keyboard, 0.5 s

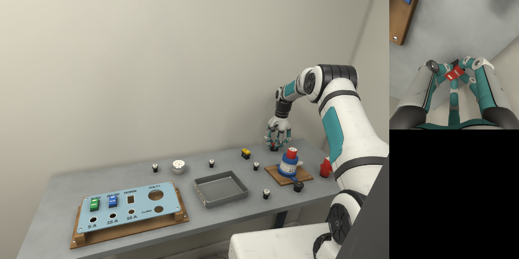R 416 547 936, 0 100 0, 2 0 100, 24, tips 0 -18 147, 27 -9 148, 12 17 147, -12 17 148, -25 -8 148. Base. Camera 590, 1 46 89, 100 -2 0

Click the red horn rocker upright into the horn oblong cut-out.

> x20 thumb 0 16 -11 index -25 7 -17 middle -10 -18 -12 ring 10 -19 -14 little 24 7 -17
